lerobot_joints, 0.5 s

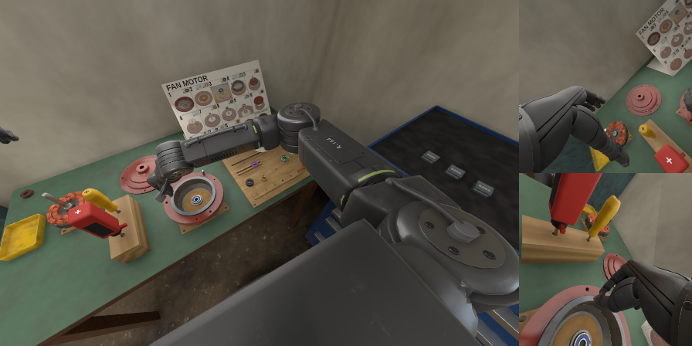R joints 79 16 -94 97 53 -57 47, 495 96 97, 0 0 -100, 71 70 0, 0, tips 13 32 105, 13 48 106, 5 37 56, -8 34 50, -18 34 46. L joints 147 61 -128 114 91 -67 49, 502 271 351, 0 0 -100, -100 0 0, 81, tips 13 10 103, 18 -89 104, 3 -90 105, -11 -90 102, -24 -88 86. Torso joints 716. Base. Camera 120 -32 569, 53 -28 -80, -46 -89 0
{"right_j1.pos": 79.1, "right_j2.pos": 15.8, "right_j3.pos": -94.0, "right_j4.pos": 97.5, "right_j5.pos": 52.5, "right_j6.pos": -56.8, "right_j7.pos": 47.1, "right_grip.pos": 0, "right_thumb_x.pos": 12.7, "right_thumb_y.pos": 32.2, "right_thumb_z.pos": 104.7, "right_index_x.pos": 13.3, "right_index_y.pos": 48.1, "right_index_z.pos": 105.8, "right_middle_x.pos": 5.5, "right_middle_y.pos": 37.4, "right_middle_z.pos": 56.3, "right_ring_x.pos": -8.0, "right_ring_y.pos": 34.2, "right_ring_z.pos": 49.9, "right_little_x.pos": -17.6, "right_little_y.pos": 33.7, "right_little_z.pos": 45.6, "left_j1.pos": 147.0, "left_j2.pos": 60.9, "left_j3.pos": -128.2, "left_j4.pos": 113.7, "left_j5.pos": 90.7, "left_j6.pos": -67.5, "left_j7.pos": 49.4, "left_grip.pos": 100, "left_thumb_x.pos": 12.7, "left_thumb_y.pos": 10.3, "left_thumb_z.pos": 103.3, "left_index_x.pos": 17.7, "left_index_y.pos": -89.1, "left_index_z.pos": 104.2, "left_middle_x.pos": 3.3, "left_middle_y.pos": -89.6, "left_middle_z.pos": 105.2, "left_ring_x.pos": -10.5, "left_ring_y.pos": -90.1, "left_ring_z.pos": 102.1, "left_little_x.pos": -23.7, "left_little_y.pos": -87.9, "left_little_z.pos": 85.7, "t1.pos": 715.6, "forward.pos": 0.0, "left.pos": 0.0, "turn_left.pos": 0.0}

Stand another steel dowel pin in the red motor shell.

{"right_j1.pos": 76.7, "right_j2.pos": 10.8, "right_j3.pos": -94.5, "right_j4.pos": 90.9, "right_j5.pos": 51.0, "right_j6.pos": -54.4, "right_j7.pos": 45.6, "right_grip.pos": 0, "right_thumb_x.pos": 13.6, "right_thumb_y.pos": 40.3, "right_thumb_z.pos": 102.2, "right_index_x.pos": 14.8, "right_index_y.pos": 40.4, "right_index_z.pos": 103.1, "right_middle_x.pos": 5.4, "right_middle_y.pos": 37.3, "right_middle_z.pos": 56.8, "right_ring_x.pos": -8.2, "right_ring_y.pos": 33.9, "right_ring_z.pos": 50.4, "right_little_x.pos": -17.3, "right_little_y.pos": 33.8, "right_little_z.pos": 45.6, "left_j1.pos": 147.0, "left_j2.pos": 60.9, "left_j3.pos": -128.2, "left_j4.pos": 113.7, "left_j5.pos": 90.7, "left_j6.pos": -67.5, "left_j7.pos": 49.4, "left_grip.pos": 100, "left_thumb_x.pos": 12.7, "left_thumb_y.pos": 10.3, "left_thumb_z.pos": 103.3, "left_index_x.pos": 17.7, "left_index_y.pos": -89.1, "left_index_z.pos": 104.2, "left_middle_x.pos": 3.3, "left_middle_y.pos": -89.6, "left_middle_z.pos": 105.2, "left_ring_x.pos": -10.5, "left_ring_y.pos": -90.1, "left_ring_z.pos": 102.1, "left_little_x.pos": -23.7, "left_little_y.pos": -87.9, "left_little_z.pos": 85.7, "t1.pos": 715.6, "forward.pos": -0.1, "left.pos": 0.1, "turn_left.pos": 0.0}
